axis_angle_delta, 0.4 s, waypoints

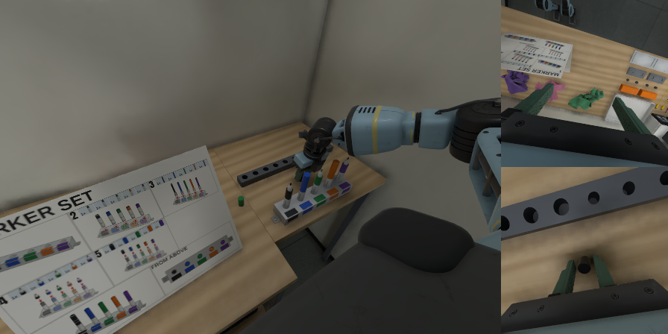R 511 -466 23, 15 0 -99, -4 -100 0, 34. L 464 374 490, 0 0 -100, 0 100 0, 110. Base. Head -31 42. Camera 183 -43 524, 63 -38 -67, -51 -86 0

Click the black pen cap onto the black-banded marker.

right position: 0.0 0.0 0.0; rotation: -0.30 -0.95 -0.06 0.1; gripper: 0.0
left position: 0.0 0.0 0.0
base: 0.0 0.0 0.0
